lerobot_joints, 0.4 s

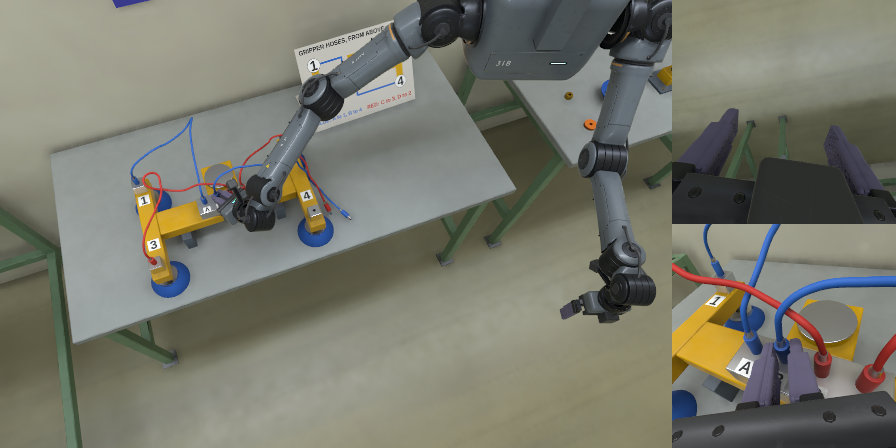R joints 11 54 -10 48 -23 -90 -44, 263 -828 169, -57 -68 -46, -77 64 1, 15. L joints 35 -4 -7 64 4 -99 3, 619 175 179, 0 0 -100, 0 -100 0, 94. Torso joints 577. Base. Camera 911 -497 1335, -43 1 -90, 1 100 1
{"right_j1.pos": 11.1, "right_j2.pos": 54.3, "right_j3.pos": -10.4, "right_j4.pos": 48.4, "right_j5.pos": -23.3, "right_j6.pos": -89.6, "right_j7.pos": -44.4, "right_grip.pos": 16, "left_j1.pos": 34.9, "left_j2.pos": -3.8, "left_j3.pos": -6.7, "left_j4.pos": 64.1, "left_j5.pos": 4.3, "left_j6.pos": -99.2, "left_j7.pos": 3.4, "left_grip.pos": 100, "t1.pos": 577.1, "forward.pos": 0.0, "left.pos": 0.0, "turn_left.pos": 0.0}

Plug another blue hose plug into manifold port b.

{"right_j1.pos": 10.1, "right_j2.pos": 53.5, "right_j3.pos": -10.1, "right_j4.pos": 48.2, "right_j5.pos": -23.2, "right_j6.pos": -88.2, "right_j7.pos": -44.2, "right_grip.pos": 0, "left_j1.pos": 34.7, "left_j2.pos": -3.6, "left_j3.pos": -6.7, "left_j4.pos": 64.6, "left_j5.pos": 4.3, "left_j6.pos": -99.6, "left_j7.pos": 3.3, "left_grip.pos": 100, "t1.pos": 576.1, "forward.pos": -0.2, "left.pos": -0.2, "turn_left.pos": 0.0}
